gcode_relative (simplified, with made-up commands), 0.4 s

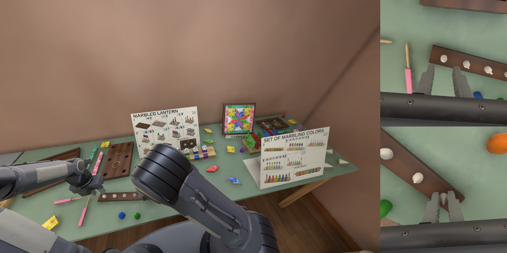R 339 115 24, 0 0 -100, 59 -81 0, 13. L 384 370 79, 0 0 -100, 0 -100 0, 29. Base. Camera 54 -15 735, 72 -16 -67, -21 -98 0

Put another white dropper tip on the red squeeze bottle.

T1 G91 G1 X0.0 Y0.0 Z0.0 A0.0 B0.0 C0.0 S8.4
T2 G91 G1 X1.1 Y-0.3 Z-28.3
